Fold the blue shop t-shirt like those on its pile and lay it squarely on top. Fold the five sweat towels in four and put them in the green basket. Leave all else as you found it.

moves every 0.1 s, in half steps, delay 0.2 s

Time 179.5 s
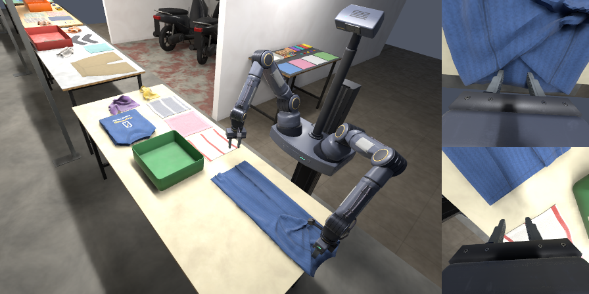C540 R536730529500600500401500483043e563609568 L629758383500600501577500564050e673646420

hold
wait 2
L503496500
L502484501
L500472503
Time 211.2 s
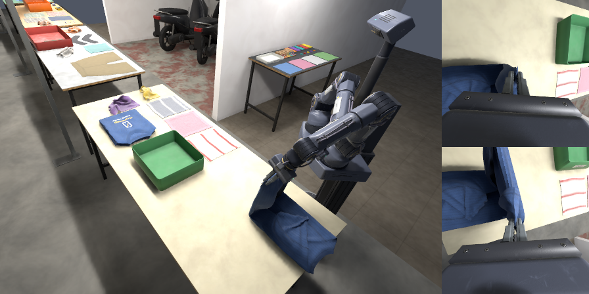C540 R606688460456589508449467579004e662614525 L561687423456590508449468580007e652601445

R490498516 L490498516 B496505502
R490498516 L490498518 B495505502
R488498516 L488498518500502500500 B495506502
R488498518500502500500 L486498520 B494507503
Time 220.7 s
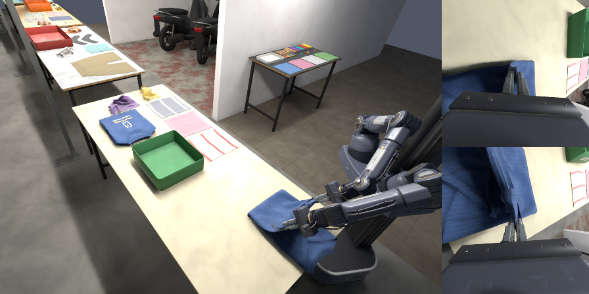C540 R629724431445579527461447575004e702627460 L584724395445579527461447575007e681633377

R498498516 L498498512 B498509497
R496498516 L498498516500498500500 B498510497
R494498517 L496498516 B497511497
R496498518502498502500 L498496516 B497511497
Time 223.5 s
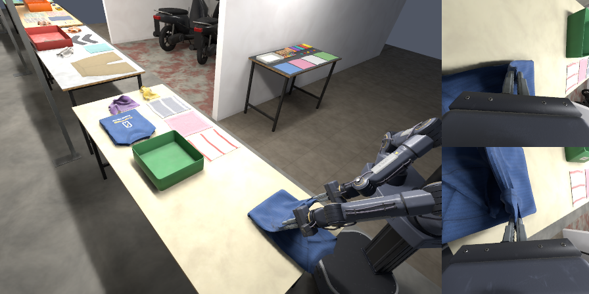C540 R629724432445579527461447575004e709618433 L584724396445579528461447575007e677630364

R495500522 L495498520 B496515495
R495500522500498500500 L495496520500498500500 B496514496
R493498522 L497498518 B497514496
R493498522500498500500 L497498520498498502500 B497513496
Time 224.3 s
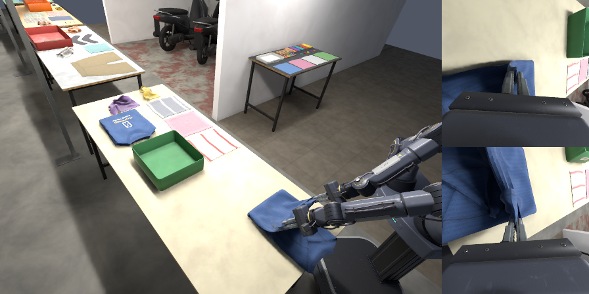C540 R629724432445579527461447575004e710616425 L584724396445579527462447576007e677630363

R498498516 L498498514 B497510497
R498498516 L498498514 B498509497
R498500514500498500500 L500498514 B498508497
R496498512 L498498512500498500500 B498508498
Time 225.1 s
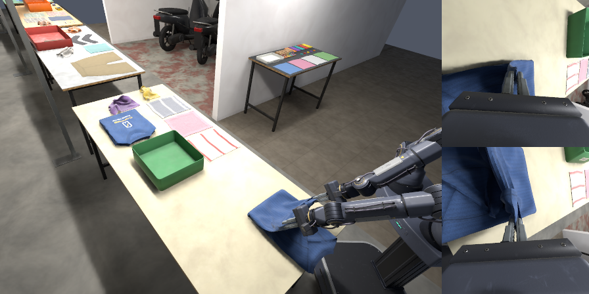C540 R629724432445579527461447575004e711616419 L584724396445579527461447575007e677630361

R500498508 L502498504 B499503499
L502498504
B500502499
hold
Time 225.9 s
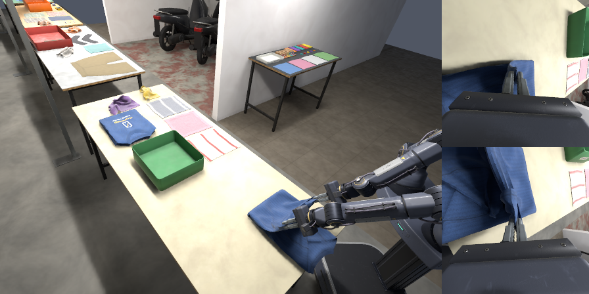C540 R629724432445579528462447576004e710616417 L584724396445579528461447575007e677630361

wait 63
R502500500 L504500500
R508506494502500502500 L508506494502500502500
R514514488504502502500 L512512486504502502500
R516518482506502502500 L516516480506502502500
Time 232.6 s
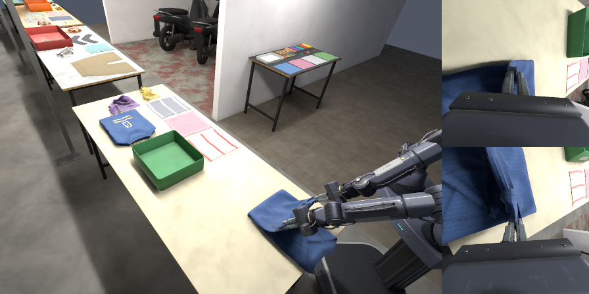C540 R629724432445579528462447576004e710616417 L584724396445579528462447575007e677630361

R518520480506502502500 L518518478506502502500
R520520480506502502500 L520522478506502502500
R520522478506502502500 L520522478506502502500
R520524476506502504500 L522524476506502504500
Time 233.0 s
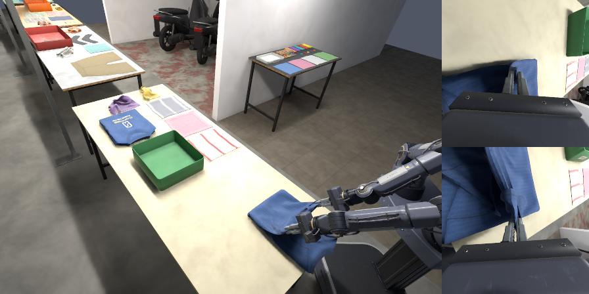C540 R632728428444577532464443574004e713621411 L588728391444577531463443574007e677632353

R522526478506502504500 L522526476506502504500
R522524478506502502500 L522526476508502502500
R522526476506502502500 L522526476508502502500
R522526474508502504500 L524526472508502504500
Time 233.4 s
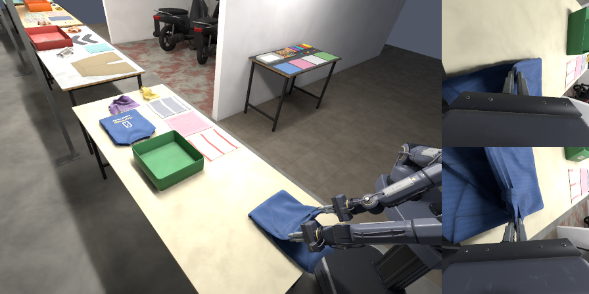C540 R636733423443574535466439572004e718628403 L591733387443574535465440572007e677636342

R522526476508502504500 L524524474506502504500
R522526476508502502500 L524526474506502502500
R522526478506502502500 L522524478508504502500
R520524478506502502500 L520522476508502504500
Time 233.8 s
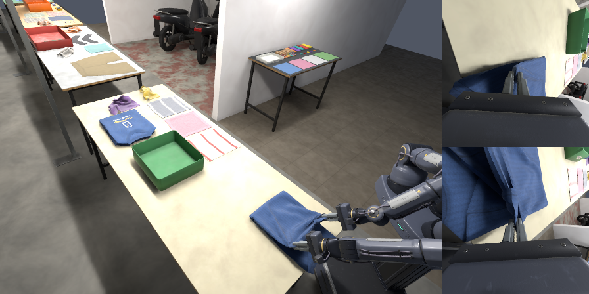C540 R641739417442570541469434569004e722635396 L596739380442571540468435569007e679643329

R520522478506502502500 L520522476506502504500
R520520480506502502500 L520520480506502502500
R518520482506500502500 L518520480506502502500
R516520482504500502500 L518518480504502502500
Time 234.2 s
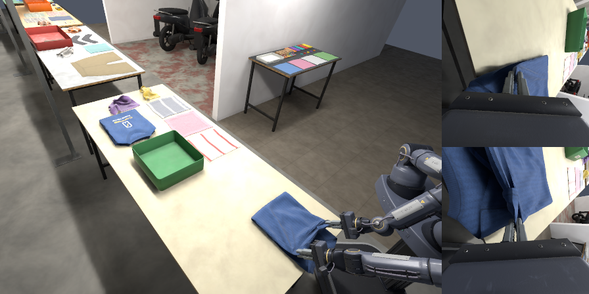C540 R645745412442568545471431566004e726642392 L600745375441567545471431566007e684652317

R514516486504502502500 L516516484504502502500
R510510492 L510508492
hold
hold
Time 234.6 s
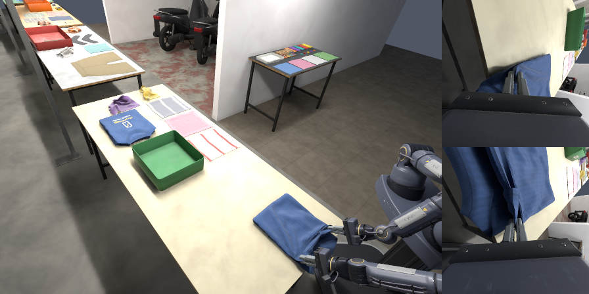C540 R648749409441565548472428564004e728647389 L604749371441565548472428564007e688660309

hold
hold
R502498502500500502500
hold
hold
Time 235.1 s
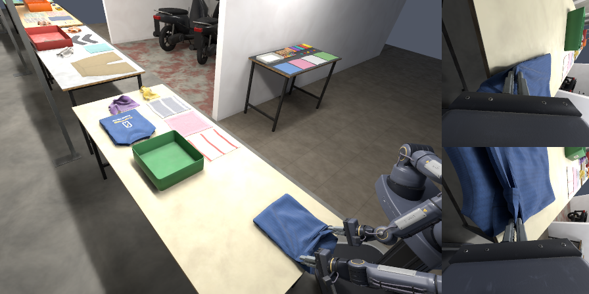C540 R648749408441565548472428564004e728647389 L604749371441565548472428564007e688661309

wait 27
L502500502
R502504502502500498500 L504504502502500498500
R502510500 L504510502
R502512500502500496500 L504512502502500496500
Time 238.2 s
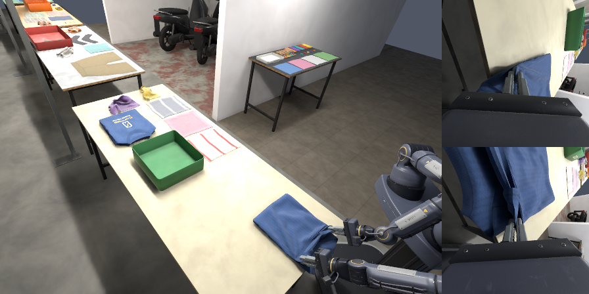C540 R648749408441565548472428564004e729648389 L604749371441565548472428564007e688661309

R502512502504500496500 L504512504502500496500
R502512502504500496500 L504510504504500496500
R502512500 L506512504
R502512500502500498500 L506512502502500498500
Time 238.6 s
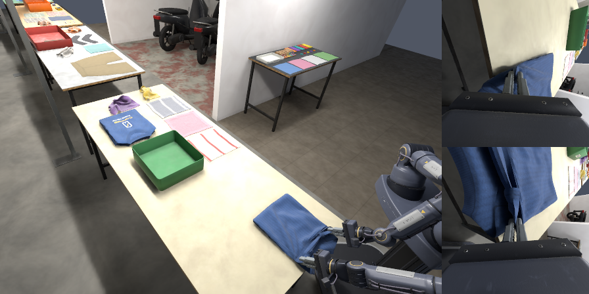C540 R648752408443565549470427562004e726649389 L604751371443566549470428562007e688663308

R502512502502500496500 L504510502502500496500
L502506502
hold
R502502502500500500500 L504502502500500500500
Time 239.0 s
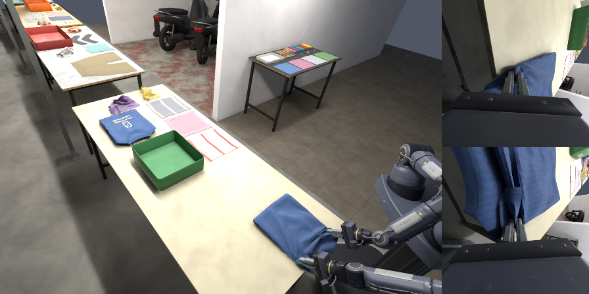C540 R648754408444566551469427561004e725651389 L605754371444566551469427561007e688666308

hold
hold
R502504502
R502506502
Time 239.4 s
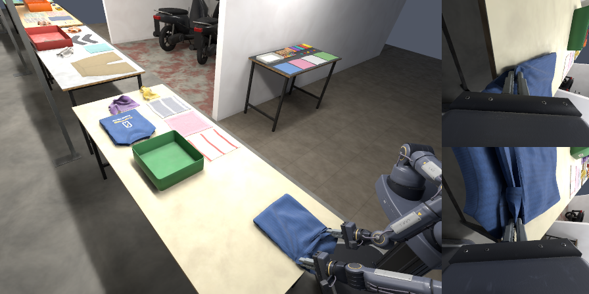C540 R648754408444566551469427560004e724651389 L605754371444566551468427560007e688667308

R502506502
hold
hold
L502504504
L502506502
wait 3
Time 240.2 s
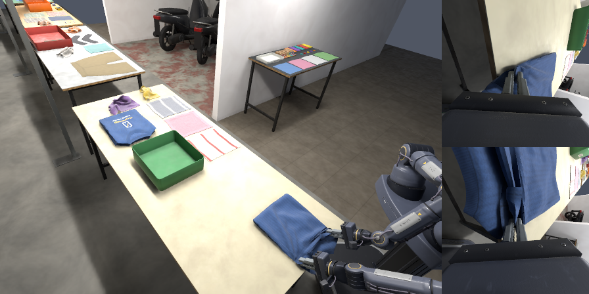C540 R648754408444565551469426560004e724652389 L605754371444566551469427560007e688667308

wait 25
R504506500 L504506500
R506506498 L508506498
R508506494 L510506494
R510506490 L512504492
R512504490 L512504488
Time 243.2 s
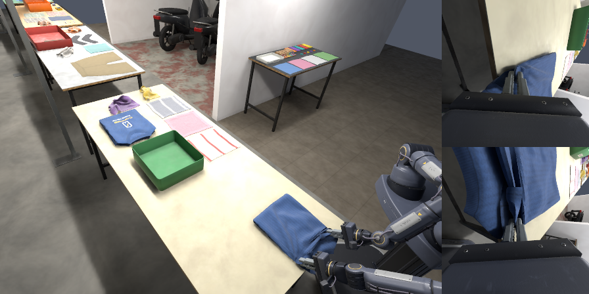C540 R648754408444565551469426560004e724652389 L605754371444565551469426560007e689667307

R512504490 L512504488
R512504490 L512504488
R512504488 L512504490
R512504490 L512504490
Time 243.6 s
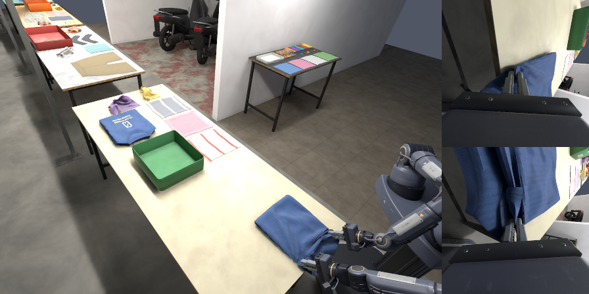C540 R650754406444565551469426560004e725652388 L607754369444565551469426560007e691667306

R510504492 L510504490
R508504494 L510504492
R508504494 L508504494
hold
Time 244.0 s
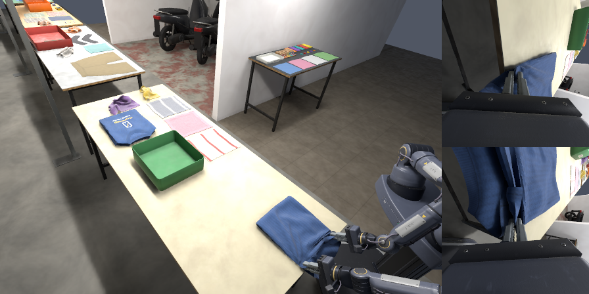C540 R651754404444565551469426560004e727652388 L608754367444565551469426560007e692667304

L504502498
hold
hold
hold
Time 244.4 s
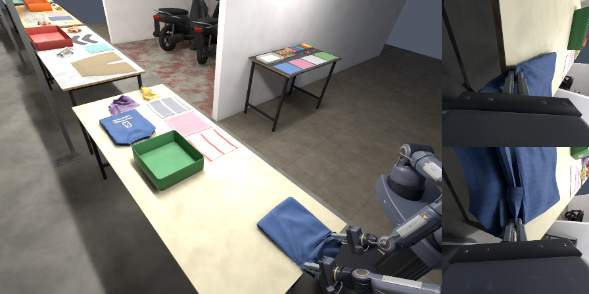C540 R652754403444565551469426560004e727652388 L609754366444566551469427560007e693667303

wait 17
R504502500504500502500 L504502500504500502500
R504498500508502506500 L504500500508502506500
R504496498512504510500 L504496498512504510500
R504494500514504512500e506528492 L504494498514504512500
R504492500518504514500e498524496 L504492498516504512500
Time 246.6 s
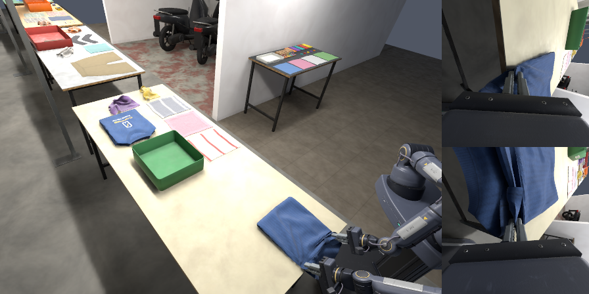C540 R652754403443563553470424558004e728653387 L609754366443563553471424558007e695671301

R504490500518504516500e494528496 L502490498518504514500
R504490500518504516500e494530496 L502488498518504514500
R504490500516504514500e492526498 L502488498516502514500
R502490500514502510500e488520500 L502490500514502512500
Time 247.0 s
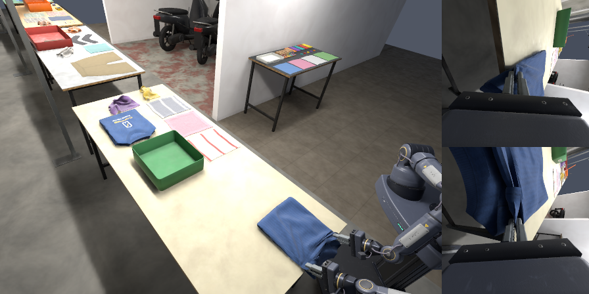C540 R653753402439550562480415549004e728659386 L610753366440551562479416549007e704685295

R502492500512502508500e490520500 L504494500512502510500
R502496500508502506500e494516500
L502496500502500502500
R502498502
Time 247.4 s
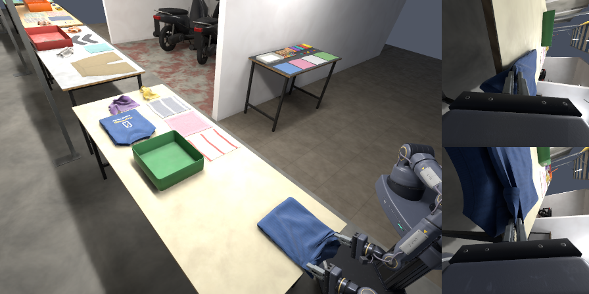C540 R653751402437539567487410541004e727663386 L610751365437540567487410541007e712698294

hold
hold
R502500502498500500524 L502498502500500500521
hold
R502498502
